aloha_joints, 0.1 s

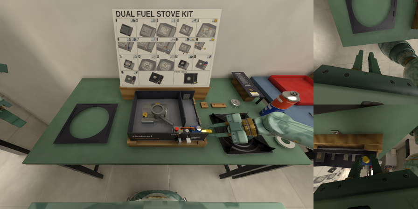R joints 26 78 -47 114 139 -47 92, 383 -245 85, 16 81 -57, -97 2 -26, 27. L joints 145 94 -121 125 147 -133 62, 330 427 255, -1 0 -100, -34 -94 1, 16. Torso joints 314. Base. Head 0 50. Camera 152 0 546, 64 0 -76, 0 -100 0
[2.534, 1.640, -2.111, 2.187, 2.558, -2.322, 1.086, 0.15, 0.452, 1.357, -0.826, 1.981, 2.433, -0.826, 1.608, 0.25, 0.314, 0.000, 0.000, 0.000, 0.000, 0.870]

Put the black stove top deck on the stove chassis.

[2.534, 1.640, -2.111, 2.187, 2.558, -2.322, 1.086, 0.15, 0.439, 1.374, -0.816, 1.970, 2.471, -0.839, 1.576, 0.25, 0.314, 0.000, 0.000, 0.001, 0.000, 0.870]
